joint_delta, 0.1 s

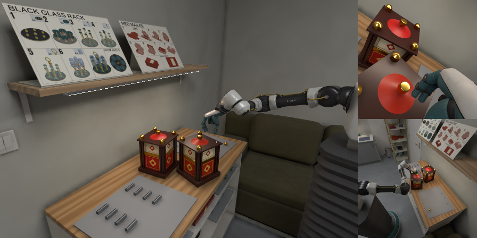R joints 5 73 106 36 -101 90, 385 -600 300, 0 -1 -100, 16 -99 1, 41, tips 14 19 124, 24 75 125, 6 75 125, -10 41 66, -22 39 59. Torso joints 443. Base. Camera 1167 89 724, -60 -73 -33, -78 63 0

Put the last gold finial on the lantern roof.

R473531501528526524499t500500500i500500500m500500500r500500499l501500499 B493491480
